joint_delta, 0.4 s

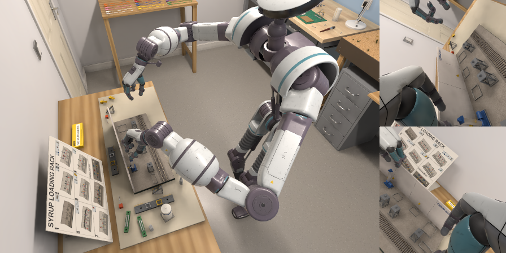R joints 58 61 -42 120 58 -73 28, 639 -263 1083, 0 0 -100, 94 34 0, 18, tips 21 31 153, 23 85 155, 9 55 93. L joints 57 37 -46 109 49 -60 -29, 734 66 1036, 51 6 -86, -30 95 -11, 10, tips 22 -36 153, 23 -79 155, 9 -54 93. Torso joints 543. Base. Camera 686 809 1958, -21 -64 -74, -95 31 -1

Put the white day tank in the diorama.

R500500500500500500500499t500500500i500501500m500500500 L506500502502504493502502t500501501i500497501m500500501 B500500500
